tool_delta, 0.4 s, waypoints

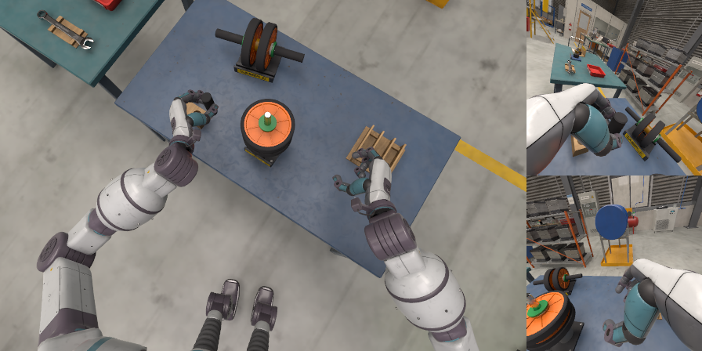R 220 847 181, -47 79 39, 64 0 77, 41, tips 22 16 146, 22 100 148, 8 55 93. L -176 888 386, 57 59 57, 71 0 -70, 22, tips 22 -38 152, 30 -80 154, 6 -81 154. Camera 1154, -1 98 18, 100 1 0

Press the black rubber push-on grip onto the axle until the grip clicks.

R500500500t500500500m500500500 L610610458476499517485t503474491i500517494m500510496
